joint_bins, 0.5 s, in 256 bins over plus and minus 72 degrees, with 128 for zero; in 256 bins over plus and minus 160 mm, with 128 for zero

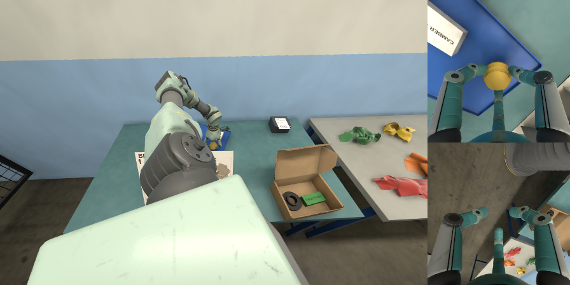R joints 121 64 -95 130 -107 122 135, 337 -290 444, 0 0 -100, 34 94 0, 44, tips 0 -30 147, 26 15 147, -26 15 147. L joints 48 86 -98 81 -96 48 -82, 261 637 48, 0 0 -100, 48 -88 0, 42, tips 0 27 146, 27 -16 146, -25 -14 146. Torso joints 510. Base. Head 69 48. Camera 53 76 743, 23 62 -74, 94 -35 0

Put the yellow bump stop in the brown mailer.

128 128 128 128 128 128 128 80 128 128 128 128 128 128 128 128 128 140 139 151 155 103 171 126 48 128 128 128 128 128 128 128 128 128 128 128 128 128 128 128
